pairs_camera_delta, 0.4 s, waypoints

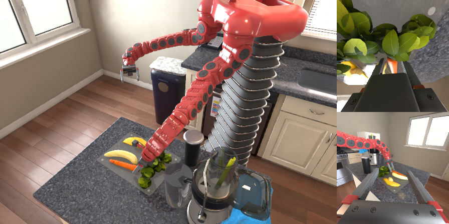R -226 -192 1371, 16 67 -72, -99 13 -11, 80. L -155 280 1162, -44 58 69, -37 59 -72, 46. Camera 983, 0 -78 -63

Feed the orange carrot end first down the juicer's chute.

R: position x=+0 y=+0 z=+0 rotation rx=+0.0 ry=-0.1 rz=+0.0 | L: position x=-3 y=+8 z=+8 rotation rx=-0.2 ry=+0.0 rz=+0.0
